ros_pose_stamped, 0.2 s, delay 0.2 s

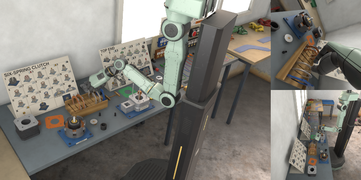R 513 94 142, 46 -19 -87, 39 92 1, 3, tips 19 41 149, 21 72 150, 8 53 90, -13 48 80. Base. Camera -424 1202 1178, 41 -71 -58, -84 -54 8
pose: {position: {x: 0.5128, y: 0.0937, z: 0.1419}, orientation: {x: 0.194, y: 0.946, z: -0.048, w: 0.254}}
gripper: {position: 0.0025}
thumb: {thumb_x: 0.0189, thumb_y: 0.0406, thumb_z: 0.1489}
index: {index_x: 0.0213, index_y: 0.0719, index_z: 0.1503}
middle: {middle_x: 0.0080, middle_y: 0.0526, middle_z: 0.0895}
ring: {ring_x: -0.0130, ring_y: 0.0485, ring_z: 0.0796}
base: {forward: 0.0000, left: 0.0000, turn_left: 0.000}

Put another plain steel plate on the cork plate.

pose: {position: {x: 0.5128, y: 0.0945, z: 0.1385}, orientation: {x: 0.194, y: 0.946, z: -0.048, w: 0.255}}
gripper: {position: 0.0030}
thumb: {thumb_x: 0.0191, thumb_y: 0.0409, thumb_z: 0.1489}
index: {index_x: 0.0209, index_y: 0.0713, index_z: 0.1503}
middle: {middle_x: 0.0080, middle_y: 0.0527, middle_z: 0.0897}
ring: {ring_x: -0.0131, ring_y: 0.0487, ring_z: 0.0790}
base: {forward: 0.0001, left: 0.0000, turn_left: 0.000}
